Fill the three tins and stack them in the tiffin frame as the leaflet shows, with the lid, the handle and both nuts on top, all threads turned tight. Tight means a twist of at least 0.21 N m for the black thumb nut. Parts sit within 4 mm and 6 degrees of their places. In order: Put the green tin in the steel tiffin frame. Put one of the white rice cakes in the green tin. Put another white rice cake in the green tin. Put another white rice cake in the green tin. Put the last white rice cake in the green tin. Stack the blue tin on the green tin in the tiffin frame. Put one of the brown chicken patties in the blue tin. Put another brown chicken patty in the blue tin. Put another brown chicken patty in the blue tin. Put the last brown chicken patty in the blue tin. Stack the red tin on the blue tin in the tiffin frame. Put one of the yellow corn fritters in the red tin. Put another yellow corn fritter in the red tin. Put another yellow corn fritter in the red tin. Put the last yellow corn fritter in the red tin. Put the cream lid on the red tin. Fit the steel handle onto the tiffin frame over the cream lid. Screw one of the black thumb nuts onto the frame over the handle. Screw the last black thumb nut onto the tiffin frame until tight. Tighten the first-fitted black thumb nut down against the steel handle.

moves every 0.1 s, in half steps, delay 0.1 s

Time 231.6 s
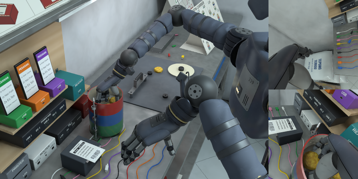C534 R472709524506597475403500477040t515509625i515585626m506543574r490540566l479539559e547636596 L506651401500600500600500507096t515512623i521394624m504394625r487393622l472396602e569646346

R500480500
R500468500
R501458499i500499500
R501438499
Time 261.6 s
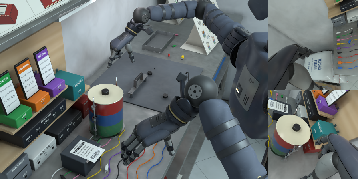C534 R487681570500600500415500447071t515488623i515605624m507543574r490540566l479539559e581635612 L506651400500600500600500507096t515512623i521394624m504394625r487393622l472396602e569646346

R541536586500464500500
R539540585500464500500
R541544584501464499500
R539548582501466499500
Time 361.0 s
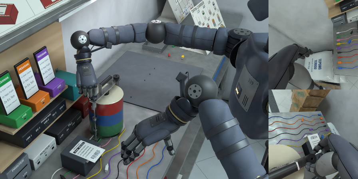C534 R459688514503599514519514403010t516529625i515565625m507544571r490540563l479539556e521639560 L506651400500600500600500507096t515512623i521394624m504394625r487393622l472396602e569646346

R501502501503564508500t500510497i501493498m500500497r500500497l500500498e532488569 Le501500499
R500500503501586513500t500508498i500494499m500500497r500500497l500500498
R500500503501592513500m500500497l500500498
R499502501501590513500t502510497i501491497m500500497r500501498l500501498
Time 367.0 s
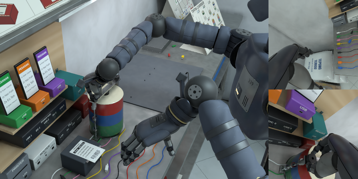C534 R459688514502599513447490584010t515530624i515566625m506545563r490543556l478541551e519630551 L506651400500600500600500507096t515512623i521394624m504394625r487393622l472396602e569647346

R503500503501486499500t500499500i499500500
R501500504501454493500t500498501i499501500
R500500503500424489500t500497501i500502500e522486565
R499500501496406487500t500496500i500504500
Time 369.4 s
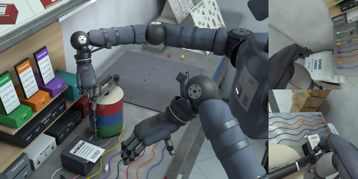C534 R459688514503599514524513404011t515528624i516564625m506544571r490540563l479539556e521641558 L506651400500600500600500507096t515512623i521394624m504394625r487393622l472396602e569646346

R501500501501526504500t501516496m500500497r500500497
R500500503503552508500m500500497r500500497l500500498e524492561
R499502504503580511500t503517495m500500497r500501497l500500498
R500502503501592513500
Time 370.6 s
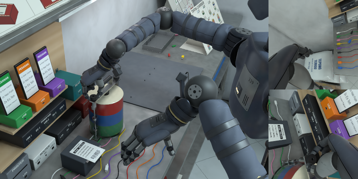C534 R459688514503599513400504493011t515529624i515565626m507545563r490542556l478541551e529632575 L506651401500600500600500507096t515512623i521394624m504394625r487393622l472396602e569646346

R501502501506598514500e463496432
R501502501506598514500
R501500501504598513500
R501500501504594513500e469512418
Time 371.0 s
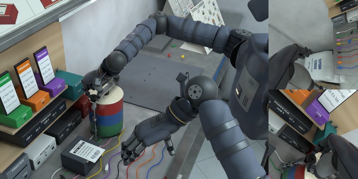C534 R459688514503599512422494562010t515529624i515565626m507545563r490543556l478542551e521633560 L506651400500600500600500507096t515512623i521394624m504394625r487393622l472396602e569647346

R504502501504572510500
R504502501504544507500t502510498i502486496e489496458
R501500501501508501500t501503500i501495499
R501500501501474496500t500499500i500501500
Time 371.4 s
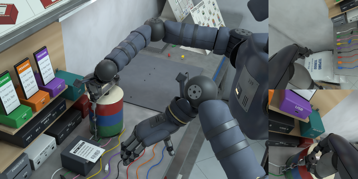C534 R459689514502599513447490584011t515529624i515566626m507545563r490543556l478542551e519633551 L506652400500600500600500507096t515512623i521394624m504394625r487393622l472396602e569647346

R503500503500440492500t500498500i500502500
R500500503497414489500t499497500i500502500e527484575
R500500503497404486500t499496500i500503500
R501498501497402486500t499493500i500505499m500499505r500498503l501498504
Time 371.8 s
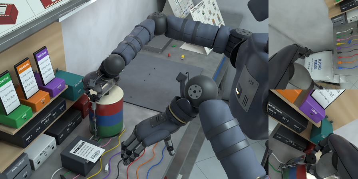C534 R459689514503599514410497543016t516526624i515569626m507545563r490543556l478542551e524631565 L506651401500600500600500507096t515512623i521394624m504394625r487393622l472396602e569647346

R501498499496402487500t499496500i500504499m500499506l500499503e538500572
R500500500496402487500i500502499m500500506r500498507l501498505
R500498500496404487500m500500506r500500504l500500503
R499498499497408489500i500499500m500500505r500500503l500500503
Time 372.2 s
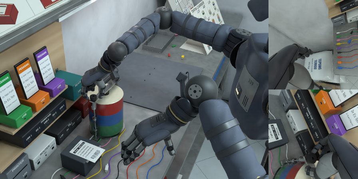C534 R459689514504599515404508473022t515522624i515573625m507544570r490541562l478540556e531632578 L506651401500600500600500507096t515512623i521394624m504394625r487393622l472396602e569647346

R497498500496412490500r500500502l500500502e510510516
R497498500494414489500r500500502
R497496500496414487500m499500501r500500502l501500501
R499498499496412487500r500500502l501500501
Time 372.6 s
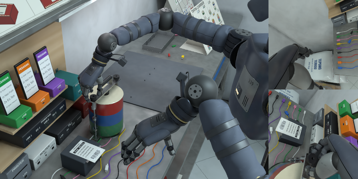C534 R459689514504599515442514420021t515522624i515572625m506544573r490541564l478540558e531636578 L506651401500600500600500507096t515512623i521394624m504394625r487393622l472396602e569647346

R499500499497410489500t500504500i500495500m500500501r500499502l501499501
R500502500497406489500
R500500500497412489500i500495500l500500501
R500498497497436492500t500503501
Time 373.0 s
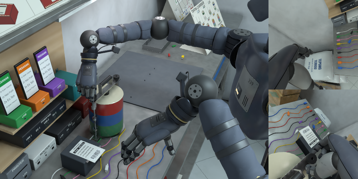C534 R459689514503599514506514401016t515525624i515569626m507544574r490540566l479539559e523641565 L506651401500600500600500507096t515512623i521394624m504394625r487393622l472396602e569647346

R500496497500462494500i500499500e480492452
R501496501500482497500t501500500i500498500
Rt501505498i501493498m500500499r500500499l500500499
Rt501512497i502486497m500500497r500500497l500500497
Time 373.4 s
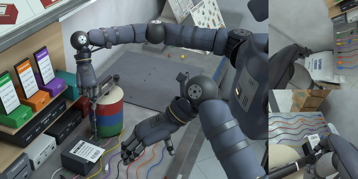C534 R459688514503599514524513404014t515526624i515566625m507544574r490540566l479539560e520640558 L506651401500600500600500507096t515512623i521394624m504394625r487393622l472396602e569647346

Rt501516496i502483495l501500497
R500500500501506501500m500500497r500500497
R500502500501520504500m500500497r500500497l501501497
R500502503501542507500m500500497r500500497
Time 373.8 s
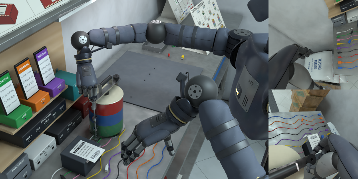C534 R459688514502599514518514403012t515527624i515564625m507544570r490540562l479540556e521640561 L506651400500600500600500507096t515512623i521394624m504394625r487393622l472396602e569647346

R499502504503570508500m500500497r500500497l500500498
R500502503503588511500m500500497r500500497l500500498e538484575
R500502503503592514500
R501502504500590514500m500500497r500501498l500501498
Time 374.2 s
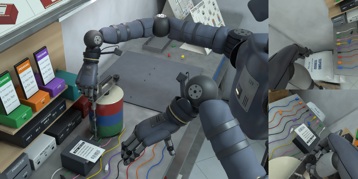C534 R459688514503599515459515410011t515527624i515564625m507544566r490540559l479540553e529637575 L506651400500600500600500507096t515512623i521394624m504394625r487393622l472396602e569647346

R501502504501588513500
R500502503503586511500
R501504501503588511500t502514496m500501498r500501499l500501499e501490501
R503504503503590514500
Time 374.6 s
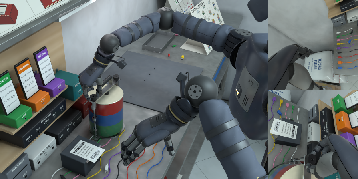C534 R459688514504599514412510454011t515528624i515565625m507544564r490541558l479541552e531633579 L506651400500600500600500507096t515512623i521394624m504394625r487393622l472396602e569646346

R501504501503594514500
R501502501504598513500r499501499
R501502501504598513500e465492436
R501504501506598514500
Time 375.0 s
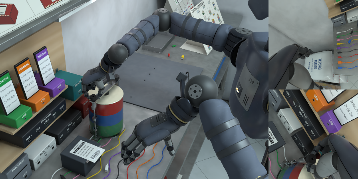C534 R459688514503599512403500524010t515530623i515565625m507545563r490542556l478542551e526632570 L506651400500600500600500507096t515512623i521394624m504394625r487393622l472396602e569647346

R501502501506598514500e462494414
R501502501504598513500
R503502503504580510500
R503502503504554507500t501510497i502484495r500501499e485502448
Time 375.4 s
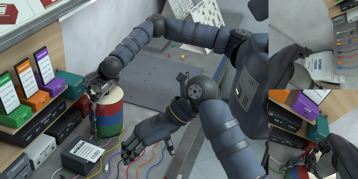C534 R459688514502599513440491580010t515530623i515566626m507545563r490542556l478542551e519633553 L506651400500600500600500507096t515512623i521394624m504394625r487393622l472396602e569647346

R501502501503518503500t500505499i501493498
R503500503501484499500t500499500i500501500r500499500
R503500503500450492500t500498500i500502500r500499500e514484542
R500500503500422489500t499497500i500502500
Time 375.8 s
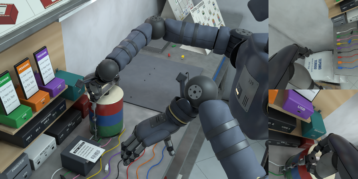C534 R459689514503599513434492575013t515528623i515568626m507545563r490542556l478542551e520631555 L506651400500600500600500507096t515512623i521394624m504394625r487393622l472396602e569647346

R499498501499406487500t499496500i500503500
R500500500497402486500i500503500e538492584
R500498500496402487500t500498500i500504500m500500501r500500501l500500501
R500498500496402487500t500498501i500502500m500499505r500499502l500498504
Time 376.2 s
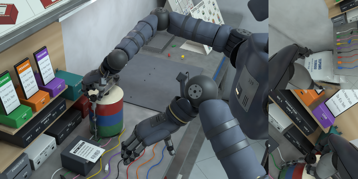C534 R459689514503599515401501513018t515525623i515571626m507545563r490542556l478542551e527629571 L506651401500600500600500507096t515512623i521394624m504394625r487393622l472396602e569647346

R500498500496406487500t500498501m500499506r500499506l500499503
R500498500496412487500t500498501m499500506r500499504l501498505e524510538
R497498500496414487500m499500506r500500503l501499504
R497498500496416490500m500500505r500500502l501499504
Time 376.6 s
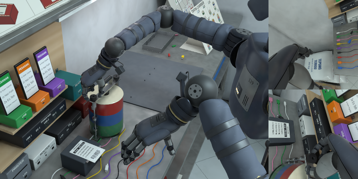C534 R459689514504599515415511448021t515522624i515572626m506544571r490540562l479539557e532632579 L506651401500600500600500507096t515512623i521394624m504394625r487393622l472396602e569646346

R499500499496418490500r500500502l500500502
R499500499497416489500m500500502r500500502l500500502
R499500499496412487500t500503500i500496500r500500503
R499500501497410486500t500506500i500493500
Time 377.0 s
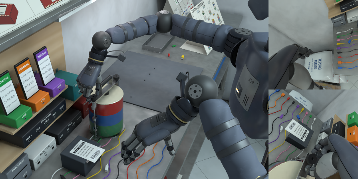C534 R459689514503599514464515408020t515523625i515572626m506544574r490540565l478539560e528638575 L506651401500600500600500507096t515512623i521394624m504394625r487393622l472396602e569646346

R500500500499408487500i500493500
R500498497497422492500t500505500i500493500e463502424 Le500498500
R499498499499448493500t500505500i500498499
R500498500500472497500t500505499i501494499
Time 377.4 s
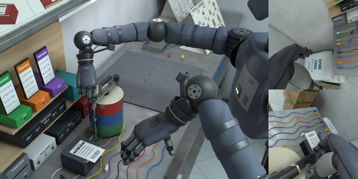C534 R459689514503599514520513403013t516527625i515566626m506544574r490540566l478539560e521639560 L506651400500600500600500507096t515512623i521394624m504394625r487393622l472396602e569646346

Rt500510497i502488497m500500497r500500498l501500498
Rt500516495i503483495r500500497l501500497
Rt500516495m500500497r500500497
Rt500517495i502482494m500500497r500500497l501500497
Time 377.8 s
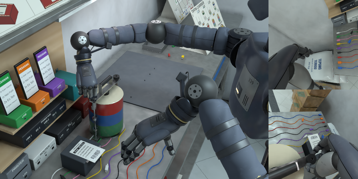C534 R459689514502599514524513404011t516528624i515565626m506544571r490540563l479539557e521640558 L506651401500600500600500507096t515512623i521394624m504394625r487393622l472396602e569646346

R501498501500508500500m500500497r500500497
R501500501501522501500i503483495m500500497r500500497l500500498
R500500503503544506500m500500497r500500497l500500498
R500500503503572511500e535490575 Le500498500
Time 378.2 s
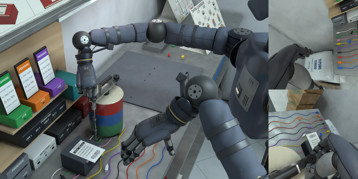C534 R459689514503599515506514401011t513528624i516564626m506544568r490540560l479539554e523640564 L506651400500600500600500507096t515512623i521394624m504394625r487393622l472396602e569646346

R500500503503588514500t503517495m500500497r500501497l500501498
R500500503503592514500
R500500503501588513500t505517495m500500497l500501498e532468547
R501500501501584513500
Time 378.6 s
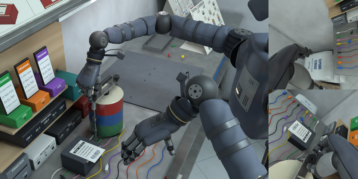C534 R459689514503599514443514419010t513529624i516565626m507544564r490541557l479540552e530635578 L506651400500600500600500507096t515512623i521394624m504394625r487393622l472396602e569646345

R501500501501582513500m500501498r499501499l500501499
R501500501501584513500e500482497
R501500501503588511500
R501500501504592513500r500502499
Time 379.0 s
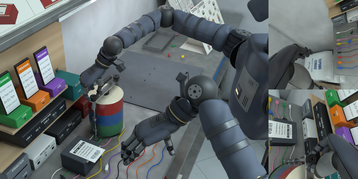C534 R459689514503599513405507469010t514529624i516565626m507545562r490542556l478541551e531630578 L506651401500600500600500507096t515512623i521394624m504394625r487393622l472396602e569646346

R501500501504596513500
R501500501506598514500
R501500501506598514500
R500500500504598513500e462500416
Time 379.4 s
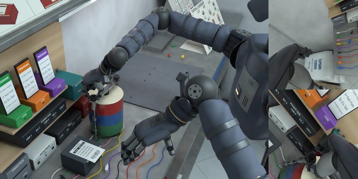C534 R459689514503599513408497540010t515530624i516565626m507545562r490543556l478541551e524630566 L506651400500600500600500507096t515512623i521394624m504394625r487393622l472396602e569646346

R500500500504598513500
R501500501504582513500
R501500501504556510500t504514496
R501500501503520503500t502506499i501491498
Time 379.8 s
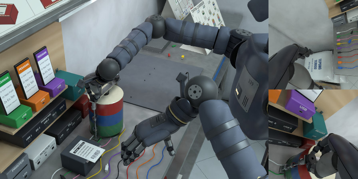C534 R459689514502599513447490584010t515530624i516566626m507545562r490543556l478541551e519632551 L506651400500600500600500507096t515512623i521394624m504394625r487393622l472396602e569646346

R501500501501486499500t500499500i500500499
R500500503500454494500t500498500i500501500e514486542
R500500503499424490500t500497500i500502500
R500500503497406486500t499497500i500503500e531484579
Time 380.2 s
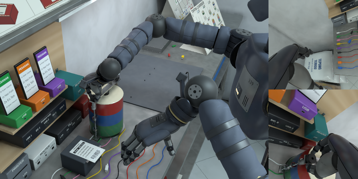C534 R459689514502599514424493564015t516527624i516568626m507545562r490543556l478541551e521630558 L506651400500600500600500507096t515512623i521394624m504394625r487393622l472396602e569646345

R501500501497402486500t499494500i500506499m500499503r500498502l500499502
R500498500496402487500t500495500i500504499m500499506r500499504l501497503
R500500500496402487500t500497500r500498507l501498505e538506569
R500500500496404487500i499500500m500500506
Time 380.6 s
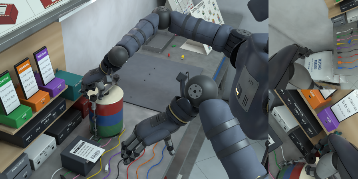C534 R459689514503599514400504497021t515522624i516573625m507544568r490541560l479539554e529630574 L506651401500600500600500507096t515512623i521394624m504394625r487393622l472396602e569646346

R501498499496410487500i499499500m500500506r500500504
R499500499497414489500r500500502l500500502
R499498499496416490500r500500502
R499500499494418489500m500500501r500500502l500500502
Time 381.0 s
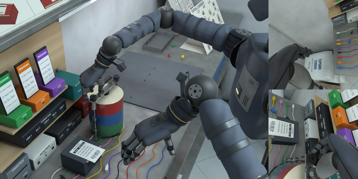C534 R459689514503599515424512436021t515522624i515572625m507544573r490541564l478539558e532633579 L506651401500600500600500507096t515512623i521394624m504394625r487393622l472396602e569646345

R497500500496416487500r500500502
R499500499497412489500t500501500i500498500r500499501l501500501e475520463 Le500498500
R500500500497410489500t500504500i500495500
R500498500499406487500i500495500
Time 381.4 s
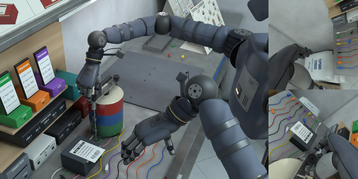C534 R459689514503599514479515403019t515523624i515570625m507544574r490540566l479539559e527638572 L506651401500600500600500507096t515512623i521394624m504394625r487393622l472396602e569646345

R500498497497420489500t500504500i500495500
R500498497499446493500t500503501i500499500
R501498501500470497500t500499500i500499499
Rt501505499i501493498r500500499
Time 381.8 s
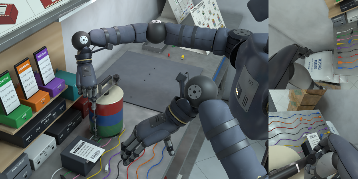C534 R459689514502599514523513404015t515525625i515567625m507544574r490540566l479539559e521640559 L506651400500600500600500507096t515512623i521394624m504394625r487393622l472396602e569646345

Rt501510497i502488497m500500497r500500497l500500498
Rt501511497i502488497l501500497
Rm500500497r500500497
R500500500501512501500i501488497m500500497r500500497l501501497
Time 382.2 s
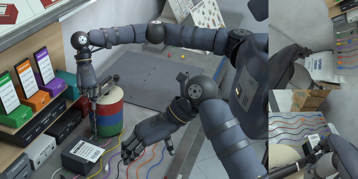C534 R459689514502599514524513404012t515528624i516565625m507544571r490540563l479539557e521640559 L506651400500600500600500507096t515512623i521394624m504394625r487393622l472396602e569646345

R500502500501526504500t501509498i501489497m500500497r500500497e511494534
R500502503501548507500t501505499i500494499m500500497r500500497l500500498
R500502503501572510500t501506499m500500497r500500497l500500498
R500502503503584511500t501508498i501492498m500500497r500501498
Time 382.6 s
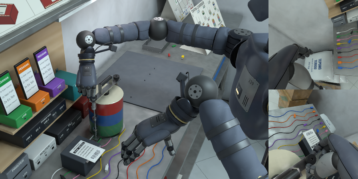C534 R459689514503599515489515402013t515527624i515565625m507544567r490540559l479539554e525639569 L506651400500600500600500507096t515512623i521394624m504394625r487393622l472396602e569646345

R500502503501586513500t501510498i501490498m500500497r500501498l500501498e538474561
R500502503501584513500t501511498i501488497
R501502501501582513500t502512497i502487496m500501498r499501498l500501499
R501502501501582513500t502513496i503484495l500501499
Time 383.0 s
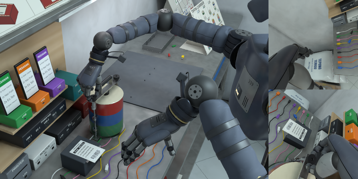C534 R459689514503599514432512428012t515528624i515565625m507544564r490541557l479541552e531633579 L506651400500600500600500507096t515512623i521394624m504394625r487393622l472396602e569646346

R501502501501582510500r500501499
R501502501501570510500r500502499
R501502501503552508500t501512497l500501500
R501500501501534504500
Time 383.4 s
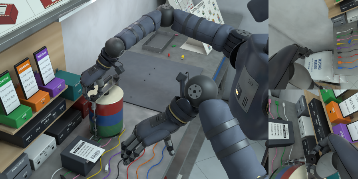C534 R459689514502599514404506471011t515528623i516565625m507545563r490543556l478542551e531630578 L506651400500600500600500507096t515512623i521394624m504394625r487393622l472396602e569646346

hold
hold
hold
R500502500501516501500e496492493
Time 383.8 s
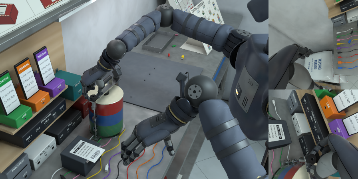C534 R459689514503599513403506477011t515528623i516565625m507545563r490543556l478542551e531629577 L506651401500600500600500507096t515512623i521394624m504394625r487393622l472396602e569646346

R501502499501532504500 Le499502501
R501502499501546507500
R501502499501550507500t502511498i501486496
R500502500503534506500t503512497i502485495
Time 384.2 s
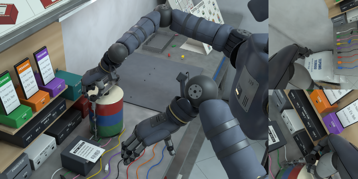C534 R459689514503599513400502508011t514528623i516565625m507545563r490543556l478542551e528628572 L506651401500600500600500507096t515512623i521394624m504394625r487393622l472396602e569646346

hold
R501500501
hold
R500502500500502500500e499492496
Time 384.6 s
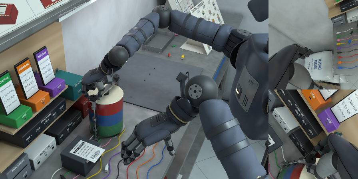C534 R459689514502599514401500514011t515529623i516565625m507545563r490543556l478542551e527628571 L506651401500600500600500507096t515512623i521394624m504394625r487393622l472396602e569646346

R500502500500516503500t502510498i501486496
R501500499501530504500t502512497i501484495
R500502500503544506500t502509498i501487496
R500502500501550507500t502511497i502485495
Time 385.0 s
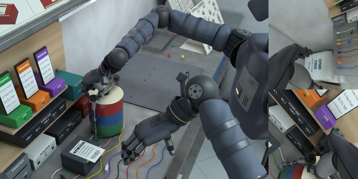C534 R459689514503599514406498534011t515529623i515565625m507545563r490543556l478542551e525627566 L506651401500600500600500507096t515512623i521394624m504394625r487393622l472396602e569646346

R500500500500534506500i502484495
hold
R501500501501502501500i503484495
Rt502510498i502486496
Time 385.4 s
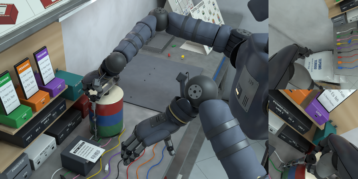C534 R459689514502599513412496548011t515529623i515565625m507545563r490543556l478542551e523628563 L506651401500600500600500507096t515512623i521394624m504394625r487393622l472396602e569646346

Rt502511498i502484495
R500500500500502500500t501507499i501488497
R500500500500516503500t501508498i502487496
R500502500501532504500t502510498i503485496e490500473
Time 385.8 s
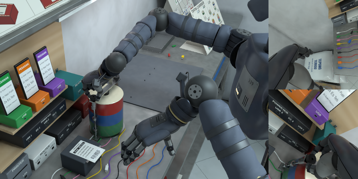C534 R459689514502599513415495552011t515528624i515565625m507545563r490543556l478542551e523628562 L506651401500600500600500507096t515512623i521394624m504394625r487393622l472396602e569646346

R500502500503544506500t502508498i502487496
R500500500503550508500t501507499i501488497
R501500499503534506500t502509498i501487496
R501500499501512501500t502510497i502486495
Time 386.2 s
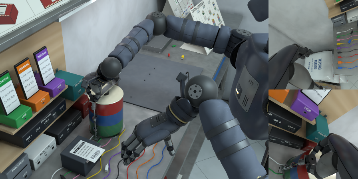C534 R459689514502599514435491575011t515528624i515565626m507545563r490543556l478542551e520629554 L506651400500600500600500507096t515512623i521394624m504394625r487393622l472396602e569646346

Rt503511497i503483494
R501500501t502510498i502485495
R500500500500496500500t501508499i501488497
R501500499501484499500t500503499i500496499
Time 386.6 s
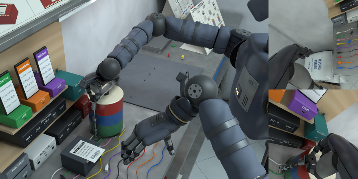C534 R459689514503599513435492575011t516528624i515565625m507545563r490543556l478542551e520629554 L506651401500600500600500507096t515512623i521394624m504394625r487393622l472396602e569646346

R501500499500468497500t499499500i500501500e510490527
R500500503497440492500t499497500i500502500
R500500503499416487500t499496500i500503500e531492574
R501500501499404487500t500496500i500503500
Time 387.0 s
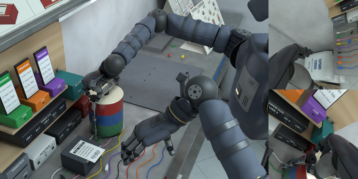C534 R459689514503599514409497541015t515526624i515568626m507545563r490543556l478542551e524628564 L506651400500600500600500507096t515512623i521394624m504394625r487393622l472396602e569646346

R500498500496402487500i500503500m500500502r500499501l500499501e537500571
R500498500496404487500i500503500m500499506r500499502l500500503
R499498501496406487500t500499501r500498506l500499504
R499500501496412487500t500499501m499500506r500499504l501498506
